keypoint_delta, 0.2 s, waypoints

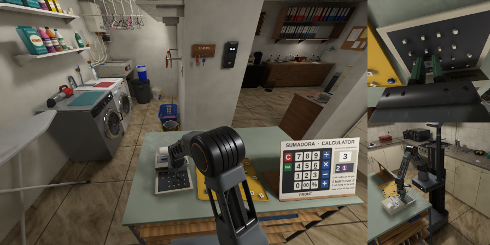R -33 650 422, 0 100 -1, -99 0 -15, 18. Base. Camera 702, 0 57 82, 100 0 0

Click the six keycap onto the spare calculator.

R500498500516500502487501498 B500500500
